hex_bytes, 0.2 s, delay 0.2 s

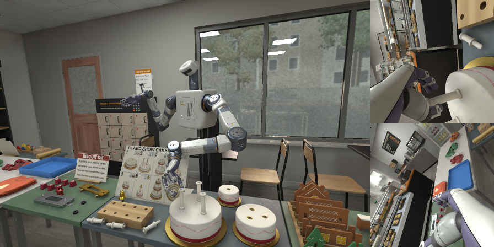R -471 45 1558, -21 12 -97, -93 28 23, 96, tips 15 -12 123, 21 106 124, 4 106 125, -13 107 122, -28 104 102. L -48 426 775, 52 62 -58, 75 -2 66, 29, tips 15 -24 125, 24 -68 125, 7 -69 125, -10 -40 66, -21 -40 59. Base. Camera 588, -1 16 99, 100 4 0

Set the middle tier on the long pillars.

8008008008008008000008008008008008008008008008008008008008008008006DF8056EC800800800B24800800800800800800800800800800800800800800800800800800
